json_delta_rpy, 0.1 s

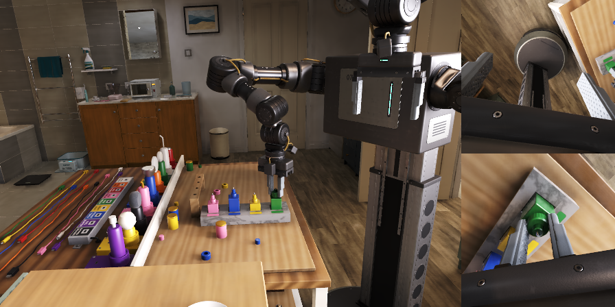R 366 -163 103, 0 0 -100, -32 95 0, 26. L 380 220 433, 0 0 -100, 23 -97 0, 110. Base. Camera 1038 647 580, -50 -81 -30, -84 54 -5

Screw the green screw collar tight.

{"right": {"position": {"x": -0.1, "y": 0.0, "z": 0.0}, "rotation": {"roll": 0.1, "pitch": -0.3, "yaw": -11.1}, "grip": 0.15}}
